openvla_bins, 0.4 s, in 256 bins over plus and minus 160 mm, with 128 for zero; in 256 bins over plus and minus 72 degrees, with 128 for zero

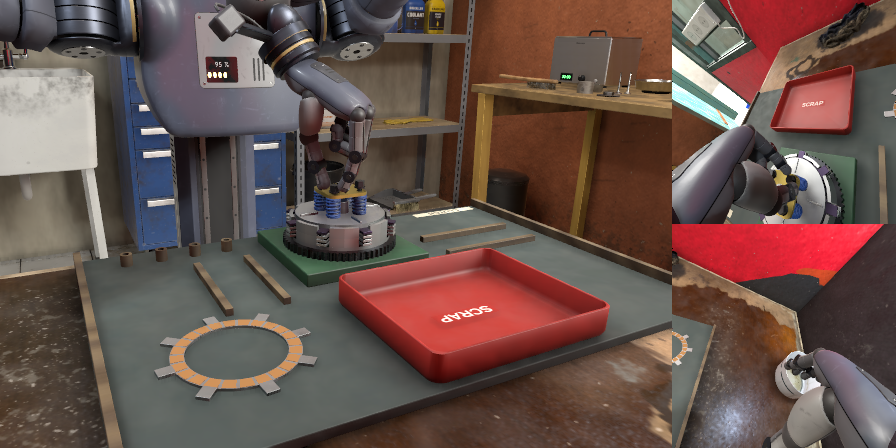R -341 -190 470, -1 95 31, 1 31 -95, 96, tips 15 -12 123, 21 106 124, 4 106 125, -13 107 122, -28 104 102. L -1 -52 663, -2 95 31, -93 -13 34, 4, tips 15 -33 125, 16 -58 126, 6 -45 63, -10 -43 56, -22 -42 51. Camera 268, 2 -95 -31

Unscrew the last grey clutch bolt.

128 128 128 128 128 128 255 128 128 128 128 128 128 128 128 128 128 128 128 128 128 128 128 127 127 127 208 154 19 128 128 128 128 127 128 128 127 131 128 129 131 128 129 130
